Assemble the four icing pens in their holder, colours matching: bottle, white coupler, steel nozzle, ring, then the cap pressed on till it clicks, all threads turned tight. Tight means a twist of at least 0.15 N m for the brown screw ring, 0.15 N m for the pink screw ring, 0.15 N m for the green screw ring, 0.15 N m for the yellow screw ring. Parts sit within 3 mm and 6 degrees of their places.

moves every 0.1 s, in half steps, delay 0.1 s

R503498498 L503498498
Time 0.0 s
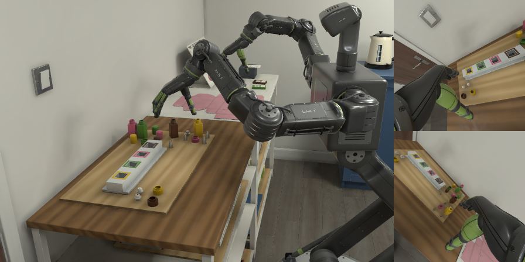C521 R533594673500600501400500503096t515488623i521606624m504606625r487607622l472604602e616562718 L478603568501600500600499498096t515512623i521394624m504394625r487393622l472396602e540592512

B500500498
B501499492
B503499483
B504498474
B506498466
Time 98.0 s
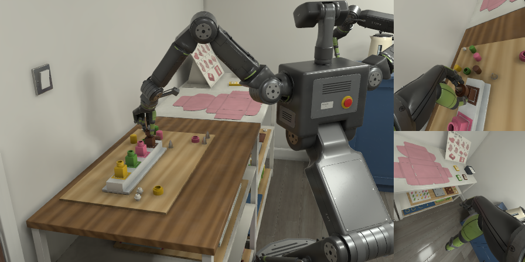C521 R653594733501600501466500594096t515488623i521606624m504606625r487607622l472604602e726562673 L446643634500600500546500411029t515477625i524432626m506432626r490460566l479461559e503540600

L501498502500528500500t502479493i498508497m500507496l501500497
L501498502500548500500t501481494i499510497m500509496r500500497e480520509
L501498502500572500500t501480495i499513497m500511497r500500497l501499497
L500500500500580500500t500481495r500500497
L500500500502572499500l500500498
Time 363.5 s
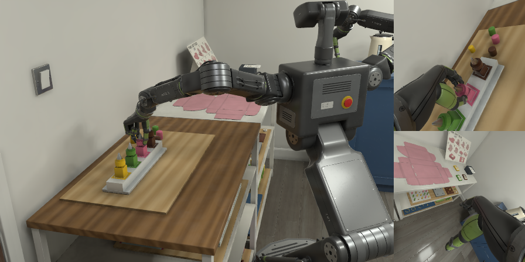C521 R653594733500600501466500594096t515488623i521606624m504606625r487607622l472604602e726562673 L441645612500600501564500423026t516475624i524433625m506434625r490460563l479461557e510571549

L501500502498586501500m500514495l500500498
L501500502498590501500t501475492r500500497l500500498
L503500501500582500500
L503498501500564500500t500474492r500499497l500499498
L504498502500536500500
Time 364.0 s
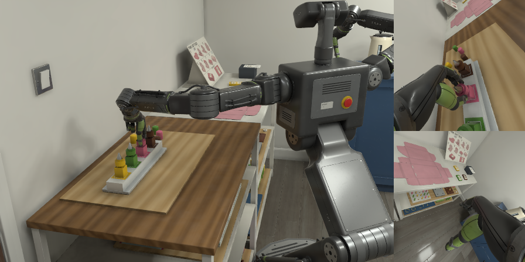C521 R653594733501600501466500594096t515488623i521606624m504606625r487607622l472604602e726562673 L441645612500600501495501400026t517475624i524433625m505434625r490460559l479460554e501590551

hold
Lt498474491m500512495r500499498l500499498
hold
L503500501498506501500
L503500501498532501500t497474491r499499499
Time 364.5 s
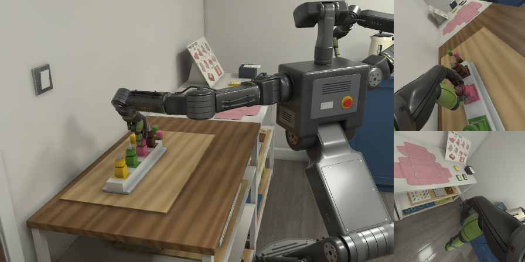C521 R653594733501600501466500594096t515488623i521606624m504606625r487607622l472604602e726563673 L441645612500600501484501401026t518475624i524433625m505434625r490458556l478459551e498592554

L503500501498556501500
L501500502500558500500
L501500502500548500500
L503500501499528498500t494475492r500499500
hold
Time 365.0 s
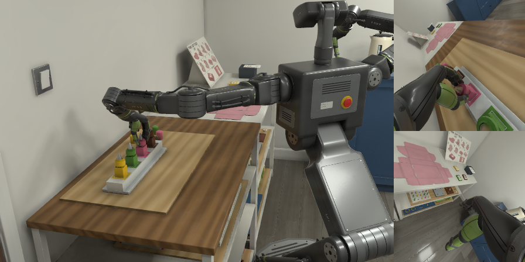C521 R653594733501600501466500594096t515488623i521606624m504606625r487607622l472604602e726562673 L440645612500600501446501416025t521474624i523433625m505436625r490458556l478459551e491594563

L504498499498502501500t490475492m501511496
hold
Lt489474491
L504500499500504500500
L504500499500518500500
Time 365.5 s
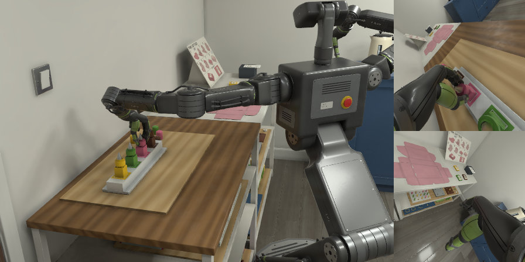C521 R653594733501600501466500594096t515488623i521606624m504606625r487607622l472604602e726563673 L441645612500600501445501417025t520475624i523433625m505435625r490457556l478459551e491594564

L504500499497528499500t489474491
L504500499497522499500
Lt488474491
hold
Lt487474491m502511496
Lt491482494i499510497m501508497
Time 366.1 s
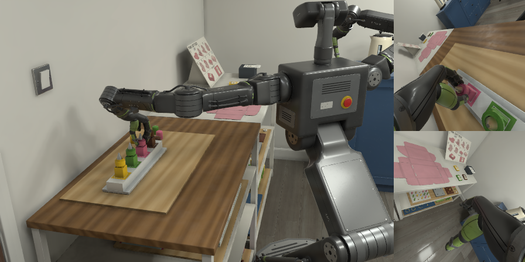C521 R653594733501600501466500594096t515488623i521606624m504606625r487607622l472604602e726563673 L441645612500600501434501424025t520475624i523433625m504436625r490457556l478459551e489594567

L504498499t497495499i500503499m500502499
Lt500501500i500499500m499499500
L503496498t500503500i500496500m500496500
L503490498t499505500i500494500m500493500
L502470499t496508500i500491500m501488500r500500503l501502503
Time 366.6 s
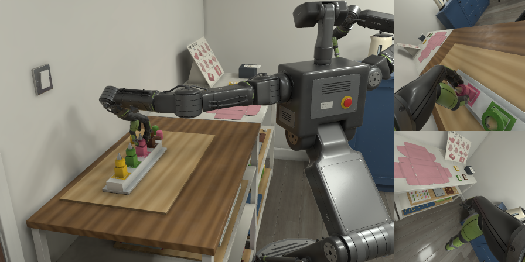C521 R653594733501600501466500594096t515488623i521606624m504606625r487607622l472604602e726563673 L441645612500600500434500425030t521477624i523432625m504433626r490457556l478459551e489594567

L502450506t496505500i500494500m502491500r500501504l501502505
L503436519t496502500m502495500r500502507l500501504
L510434539500502500500m501500500l500501502
L517452568r500500503l500500502
L522476594500504500500r500500502
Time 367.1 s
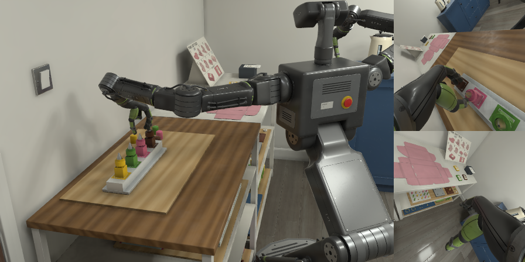C521 R653594733501600501466500594096t515488623i521606624m504606625r487607622l472604602e726562673 L442632616500600500433501426045t516483624i524424625m506423625r490459563l478461555e488594569

L526502610500504500500t499500500r500500502
L528522616500504500500l500500502
L528538614500504500500
L526550603500504500500r500501501
L522564586500504500500l501500501
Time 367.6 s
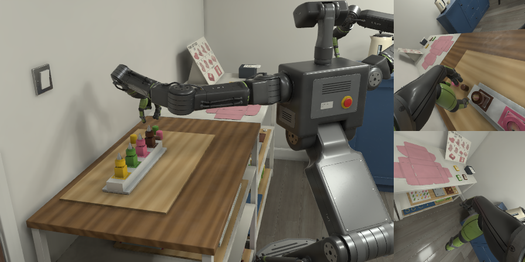C521 R653594733501600501466500594096t515488623i521606624m504606625r487607622l472604602e726562673 L448634644500600500430500428044t515483624i524424625m506424626r490459565l478461558e482596581

L515570565501504502500l501500501
L509568538
L506556516
L502534503503502501500
L502516499
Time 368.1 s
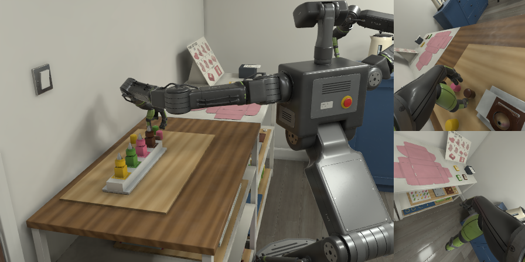C521 R653594733501600500466500594096t515488623i521606624m504606625r487607622l472604602e726562673 L451652659500600500429500430044t515483624i524424625m506424626r490460566l479461559e480599590

L502506499500500500500
hold
hold
hold
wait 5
L500516500t500499500i500501500m500501500
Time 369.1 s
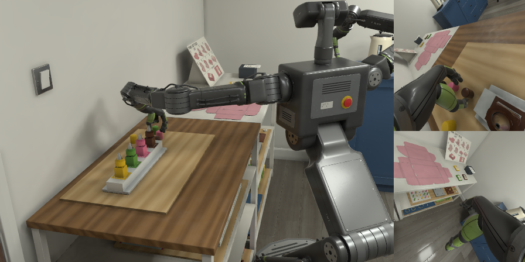C521 R653594733501600500466500594096t515488623i521606624m504606625r487607622l472604602e726562673 L451655659500600500428500430044t515483624i524424625m506424626r490460566l479461559e480599590

L499534503t500493499i500503499m500503499r500500499
L499540503t500499500i500501500m500501500r500500501
L498534501t500493499i500503500m500504499r500500499
L502520499t500502500i500500501m501500500r500500501
Lm500499500
